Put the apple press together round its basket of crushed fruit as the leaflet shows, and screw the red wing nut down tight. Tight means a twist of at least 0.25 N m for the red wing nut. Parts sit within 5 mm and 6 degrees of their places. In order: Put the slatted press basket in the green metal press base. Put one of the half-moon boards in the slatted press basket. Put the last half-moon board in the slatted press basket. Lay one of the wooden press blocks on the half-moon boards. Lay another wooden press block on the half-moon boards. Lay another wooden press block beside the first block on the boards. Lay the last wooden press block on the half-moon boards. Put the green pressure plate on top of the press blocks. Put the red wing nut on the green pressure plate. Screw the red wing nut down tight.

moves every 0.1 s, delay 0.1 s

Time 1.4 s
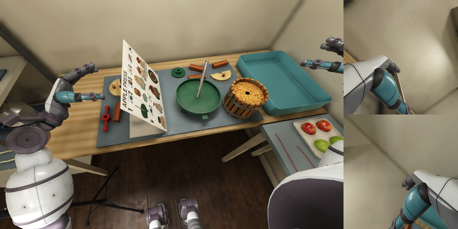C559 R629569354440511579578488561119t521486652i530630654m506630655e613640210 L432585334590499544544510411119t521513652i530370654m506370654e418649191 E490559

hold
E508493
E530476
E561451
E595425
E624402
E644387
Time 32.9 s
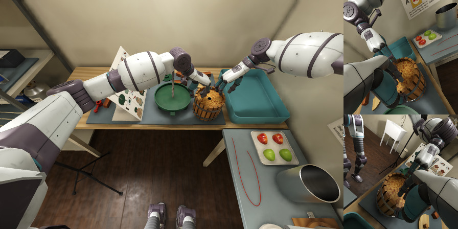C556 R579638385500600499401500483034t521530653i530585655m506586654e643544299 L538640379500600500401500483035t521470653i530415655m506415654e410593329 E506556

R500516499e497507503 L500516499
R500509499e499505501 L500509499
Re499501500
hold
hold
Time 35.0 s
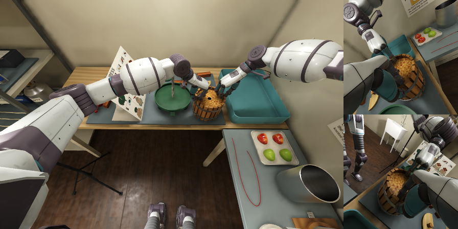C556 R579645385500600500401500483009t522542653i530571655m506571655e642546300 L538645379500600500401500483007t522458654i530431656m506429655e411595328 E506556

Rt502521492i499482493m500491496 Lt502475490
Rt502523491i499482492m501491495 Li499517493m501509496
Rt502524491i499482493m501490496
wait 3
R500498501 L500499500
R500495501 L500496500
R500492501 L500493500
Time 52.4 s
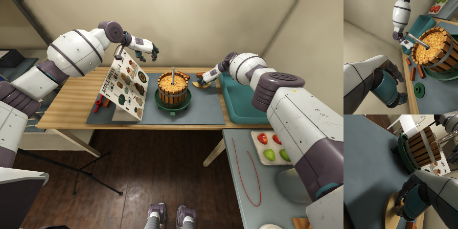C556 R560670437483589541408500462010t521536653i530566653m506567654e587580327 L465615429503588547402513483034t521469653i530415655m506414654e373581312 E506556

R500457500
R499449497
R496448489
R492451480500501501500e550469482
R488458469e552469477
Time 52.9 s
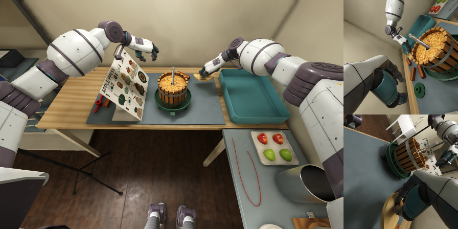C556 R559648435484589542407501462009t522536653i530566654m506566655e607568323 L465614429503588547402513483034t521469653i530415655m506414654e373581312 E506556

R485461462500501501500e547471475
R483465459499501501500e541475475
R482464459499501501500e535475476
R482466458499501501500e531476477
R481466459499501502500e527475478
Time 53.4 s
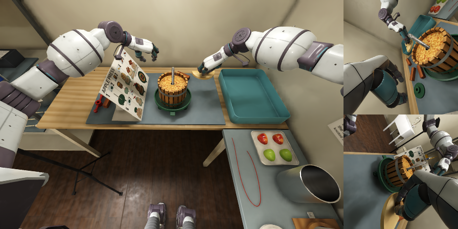C556 R551628415485589543406501465009t522536653i530566654m506566655e630553311 L465615429503588546402513483034t521469653i530415655m506414654e373581312 E506556

R478469458499502502500m500494496e522477480
R475475456e518479483
R472479457499501500500
R469485457499501500500
R465490457499501501500e506484494
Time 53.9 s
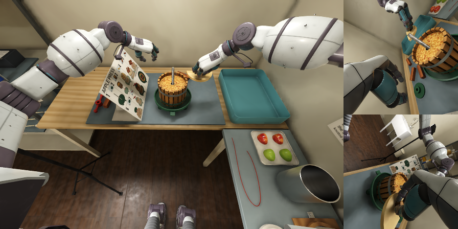C556 R539614394486589543405501469009t522536653i530566654m506566654e642540301 L465614429503588547402513483034t521469653i530415655m506414654e373581312 E506556

R463494458500502501500e502482497
R462497458e497482502
R460498461499501501500t499511497i500496498e492482507
R456500474499501501500e482483517
R453501491500502500500
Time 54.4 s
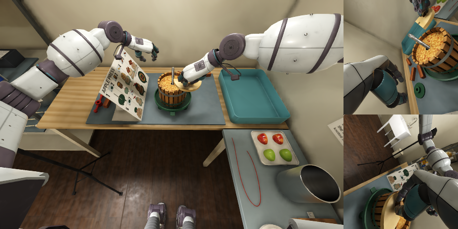C556 R519612373487589544404500472009t522536653i530566654m506566654e642531301 L465614429503588547402513483034t521469653i530415655m506414654e373581312 E506556

R458504514
R467508530499501500500
R482509533e477512521
R493507526e486510512
R500504514501500501500e495507504
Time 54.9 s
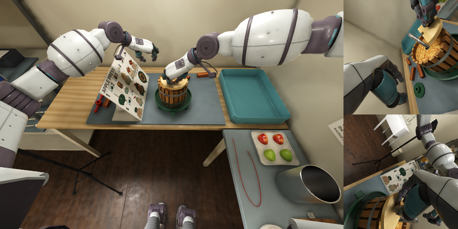C556 R503615381489590543403500474009t522536653i530566654m506566654e627529314 L465615429503589546402513483034t521469653i530415655m506414654e373581311 E506556

hold
hold
hold
R500501501
hold
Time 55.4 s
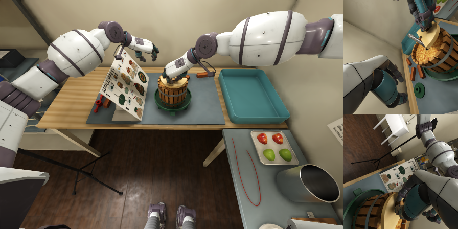C556 R503616384488589544403500474009t522536653i530566654m506566654e625531316 L465615429503588547402513483034t521469653i530415655m506414654e373581312 E506556

R501501501
hold
hold
R500500500t498511497i499497499m501493497
hold
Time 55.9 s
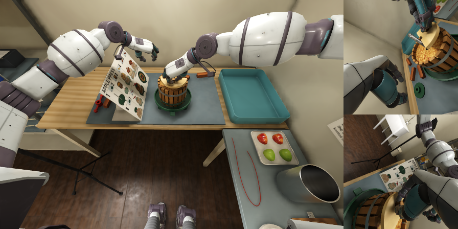C556 R503616384488589544403500474009t522536653i530566654m506566654e625532315 L465615429503588547402513483034t521469653i530415655m506414654e373581312 E506556

hold
R499505504500498498500
R498509507499496496500
R497514506498496496500
R497515505499498497500
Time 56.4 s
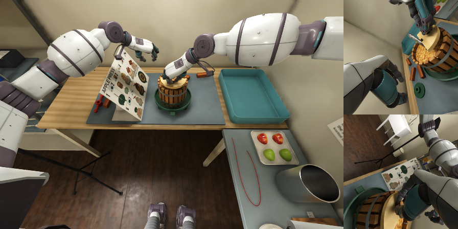C556 R502619386489590543405503470009t521537653i530566654m506566654e623533317 L465615429503588547402512483034t521469653i530415655m506414654e373581312 E506556

R499515502
R500514501e497506503
R501513499e498506502
R500512499500499500500e498506502
R500507500
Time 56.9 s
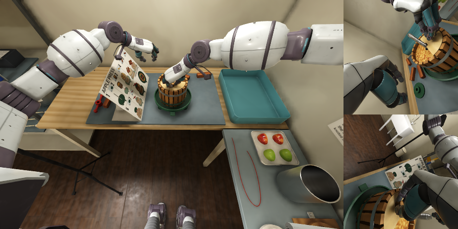C556 R502626387491590542405504469009t521537653i530566654m506566654e620537319 L465615429503588547402512483034t521469653i530415655m506414654e373581312 E506556

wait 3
Rt499506499i500498500m500496498
Rt501500500i501500500m500499500
Rt500499500i500501500m500501500
hold
Rt499500500i499502500m500501500
Rt500499499i500503500m500501499
Rt500495499i500508500m500505499
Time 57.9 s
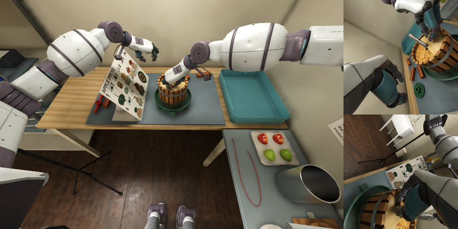C556 R502627387490590542405504469012t521534653i529566654m506568655e620538319 L465614429503588547402513483034t521469653i530415655m506414654e373581312 E506556

Rt500492500i500518501m500513500
Rt500490501i500522501m500520500
Rt500492501i500524501m500515501
Rt500496500i501520500m500508500
Rt501500500i501515500
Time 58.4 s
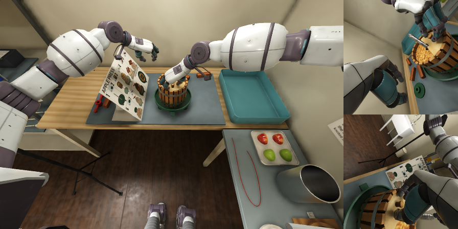C556 R502627387490590542405504469044t521524653i529588653m506587655e620538319 L465614429503588547402513483034t521469653i530415655m506414654e373581312 E506556

Rt500502500
Rt500503500i501508501
Rt500503500i501506502
Rt500503500i501505502
Ri502504502
Ri502503502
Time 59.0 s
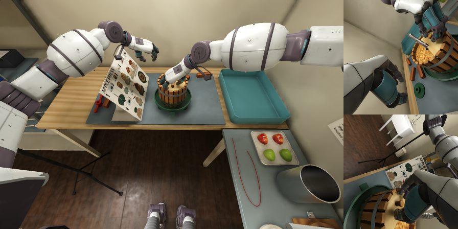C556 R502627387490590542405504469043t521527653i529592654m506588654e620538319 L465614429503588547402513483034t521469653i530415655m506414654e373581312 E506556

R499496499i502503502 L500493501500499500500
R499484499i501503501 L500481501500497501500
R503469497500502500500i501502500e505479495 L500466502500496502500
R510457495499505500500i500497499e512469489 L501454502499495503500
R524463495498510501500i499495499e519470483 L502447502498493503500
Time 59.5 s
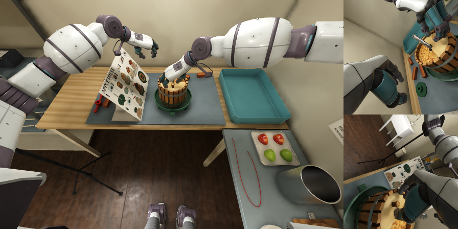C556 R503621386491590542405504470043t521528653i531594655m506588654e622534317 L465607429501589546403511480034t521469653i530415655m506414654e372578312 E506556

R539482498496517502500i499495499e526476477 L503447503498492503500
R546496511496521502500 L504447508498490504500
R542500530496522502500i500498500 L507446514497487506500
R535501543496521502500e501494498 L509452520495483508500
R532502548497521502500e496493502 L511460527494480508500
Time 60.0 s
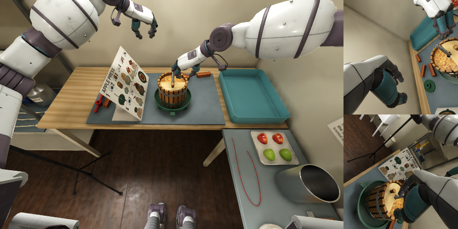C556 R521611391500592538400500499040t521528653i530588654m506588654e631523310 L466579433488590542407504464034t521469653i530415655m506414654e377564323 E506556

R531502548498522503500e494493504 L511470527494481507500
R532505547498522503500e492495506 L510480521495485506500
R531509547499522503500e488497510 L506489512497490505500
R528513547499522503500e483497513 L502495505
R524520546499522503500
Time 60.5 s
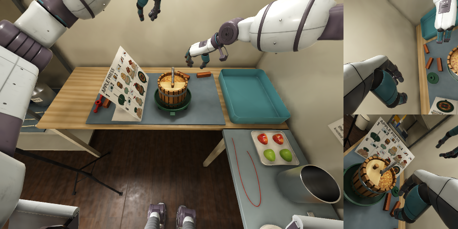C556 R537613414508595531407496537040t521528653i530588654m506588654e627521312 L469565442468591526421489439034t521469653i530415655m506414654e395550336 E506556

R521525545500522503500e478509517
R519530544501522503500e479519517
R518536542501522504500e480531517
R516540540501521504500e477533518
R515541539501521503500
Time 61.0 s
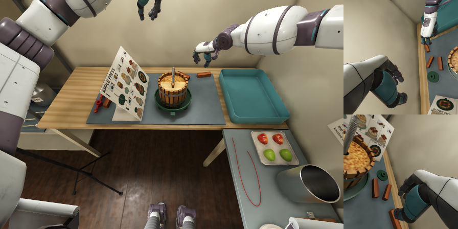C556 R549627437512596524430491571040t521528653i530588654m506588654e618530320 L469565443467591526422489439034t521469653i530415655m506414654e396550336 E506556

R513539539502521503500
R512539539502521503500
R512540538502520503500e460540516
R513540538503520502500e456542515
R511534533503517502500e457539512
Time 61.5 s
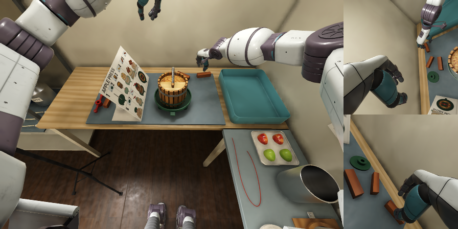C556 R556647457513597518461488591040t521528653i530588654m506588654e601548329 L469565443467591526422489439034t521469653i530415655m506414654e396550336 E506556

R508528525502513501500
R505516517502508500500
R501506508
R500503502502501499500
hold
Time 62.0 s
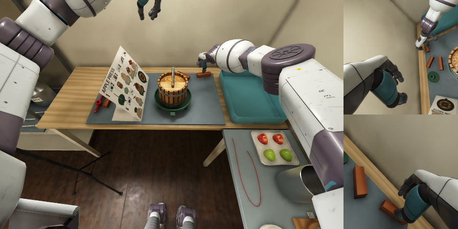C556 R560659467513598517481485597040t521528653i530588654m506588654e586563332 L469565443467591526422489439034t521469653i530415655m506414654e396550336 E506556

hold
hold
hold
hold
R499499499 L500500501
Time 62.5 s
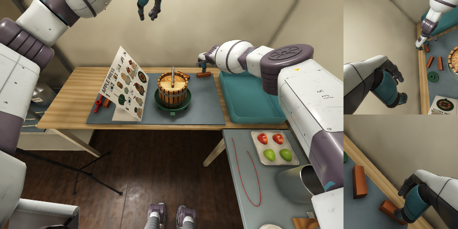C556 R560659468514597519481484597040t521528653i530588654m506588654e585563332 L469565443467591526422489439034t521469653i530415655m506414654e396550336 E506556

hold
R500500499
hold
hold
hold
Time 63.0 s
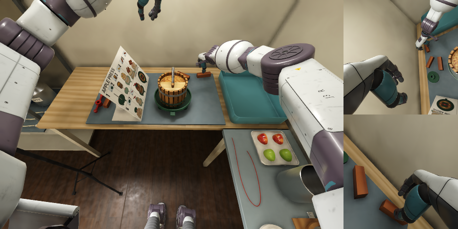C556 R560659468514597519481484597040t521528653i530588654m506588654e586562332 L469565443467591526422489439034t521469653i530415655m506414654e396550336 E506556

Le504509501
L501499500e510520502
Le514526503
Le516526503
Le518526502
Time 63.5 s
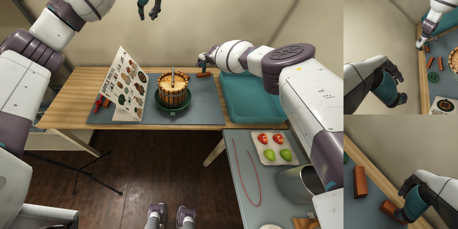C556 R560659467514597519481484597040t521528653i530588654m506588654e586562332 L470565443467591526421489439034t521469653i530415655m506414654e399557337 E506556

Le520526502
Le521525502
Le520522502
hold
hold
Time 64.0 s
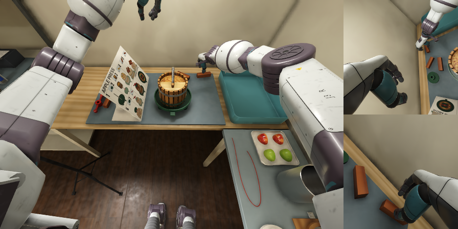C556 R560659467514597519481484597040t521528653i530588654m506588654e586562332 L469566443468591526421490439034t521469653i530415655m506414654e409570338 E506556

hold
L500500499
hold
L498500500500499500500
L488503501499495498500
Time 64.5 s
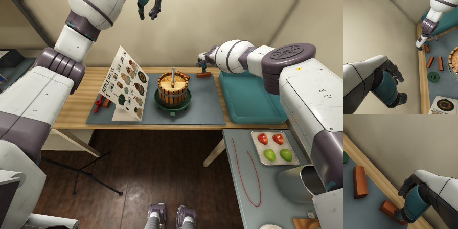C556 R560659467514597519481484597040t521528653i530588654m506588654e586562332 L469565443467591526422489439034t521469653i530415655m506414654e410570338 E506556

R500500500 L475507502497491496500
L461511504496487494500
L451513505495484493500
L446515505495483492500
L446515504495482491500
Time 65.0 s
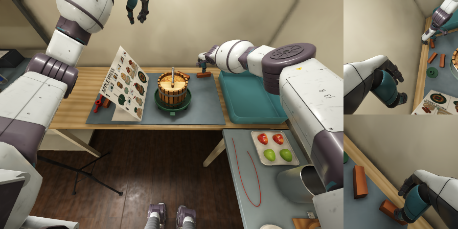C556 R560659467514597519481484597040t521528653i530588654m506588654e586562332 L452570444471595513435491424034t521469653i530415655m506414654e404572335 E506556

L446515504496482491500
L446515504496482491500
L446515503497482491500
L445516503498482491500
L445515503499483490500
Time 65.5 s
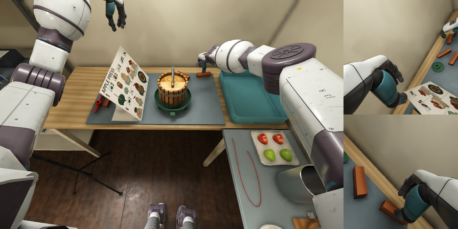C556 R560659467514597519481484597040t521528653i530588654m506588654e586562332 L425578445486599500461494408034t521469653i530415655m506414654e393576329 E506556

L444516503499483490500
L446519503499483491500
L449524502500483491500
L454531502501485492500
L459537501501486493500
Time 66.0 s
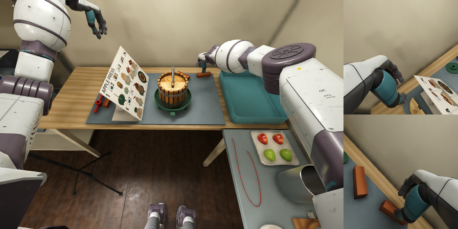C556 R560659467514597519481484597040t521528653i530588654m506588654e586562332 L398589446506600497490497400034t521469653i530415655m506414654e384581321 E506556

L468544501501488494500
L476549501501490495500
L485553500502493496500
L491554500502495498500
L495555500501496498500
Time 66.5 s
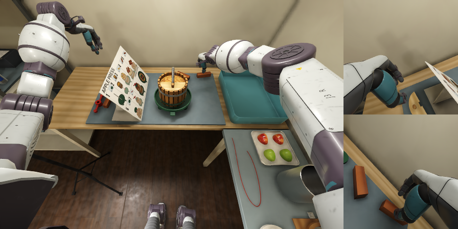C556 R560659467514597519481484597040t521528653i530588654m506588654e586562332 L384613446516599500508499400034t521469653i530415655m506414654e380591312 E506556

L497555500501497498500
L497556500501497499500
L497556500501497499500
L496553500501497499500
L496550499501497499500
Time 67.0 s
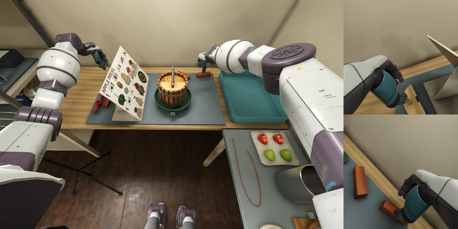C556 R560659467514597519481484597040t521528653i530588654m506588654e586562332 L382642446519598502514499401034t521469653i530415655m506414654e383602307 E506556

L498540500501497499500
L499529500
L499513500501499500500
L500505499
hold
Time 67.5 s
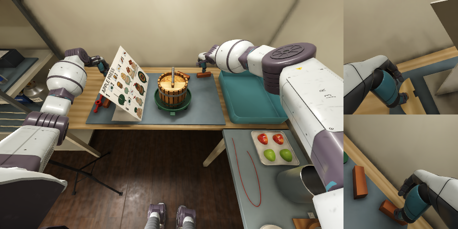C556 R560659467514597519481484597040t521528653i530588654m506588654e586562332 L381657446520598504517500402034t521469653i530415655m506414654e387608305 E506556

hold
hold
hold
L501510500
L502520499
L503527499
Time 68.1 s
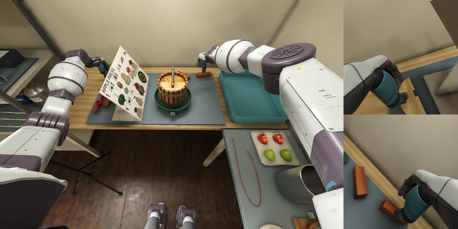C556 R560659467514597519481484597040t521528653i530588654m506588654e586562332 L382660446520598504517500402034t521469653i530415655m506414654e387608305 E506556

L501524500
L500520500
L500516500500500500500
L500510500
hold
